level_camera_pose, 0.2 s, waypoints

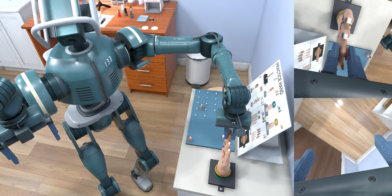R -366 546 390, 0 100 0, 81 0 59, 110. L 230 765 544, 2 100 0, -97 2 25, 16. Base. Camera 1036, -7 70 71, 99 10 0
R408637347500600500581500559110 L557691386502600500403502525016 B500500500

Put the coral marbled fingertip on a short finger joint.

L557692386502600500403502525031
